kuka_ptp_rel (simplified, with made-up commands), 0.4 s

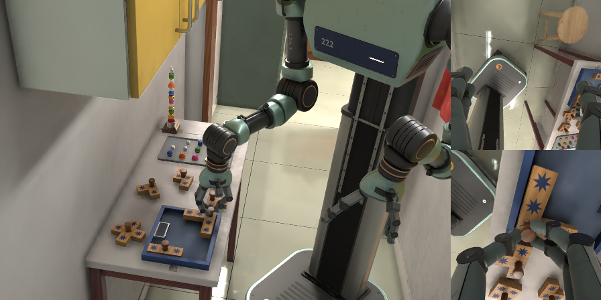R joints -9 -8 98 -12 -88 34, 367 -206 59, 1 -6 -100, 82 -57 4, 9, tips 0 -13 144, 12 13 146, -12 13 146. L joints -12 9 137 -161 114 -37, 343 216 257, 15 -17 -97, 64 -73 22, 126, tips 0 75 145, 12 -74 147, -12 -74 147. Torso joints 789. Base. Camera 1161 544 961, -63 -56 -54, -70 72 6

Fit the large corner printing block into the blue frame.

R: PTP_REL {A1 -0.40, A2 0.02, A3 -0.74, A4 0.03, A5 1.12, A6 0.18}
R: GRIP(0.0)
